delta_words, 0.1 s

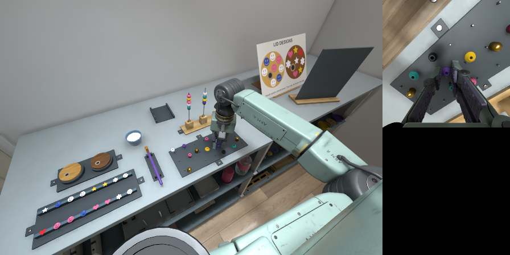R 114 503 410, 0 100 0, -98 0 21, 17. Base. Head -28 45. Camera 524, 0 71 71, 100 0 0

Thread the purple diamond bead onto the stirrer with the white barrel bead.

R up 1 close 7 B500500500
